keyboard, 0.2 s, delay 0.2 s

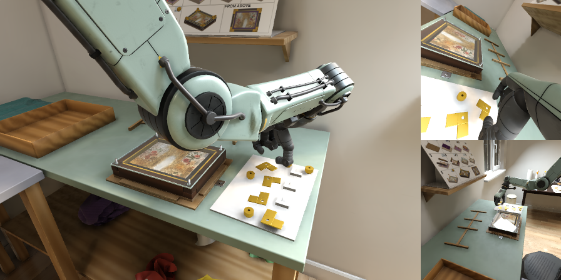R 153 379 605, 0 100 0, -57 0 82, 29, tips 22 23 128, 22 89 130, 8 53 90, -13 49 80. Base. Camera 411, -2 46 89, 100 3 0

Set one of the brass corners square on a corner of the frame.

> a2 f14
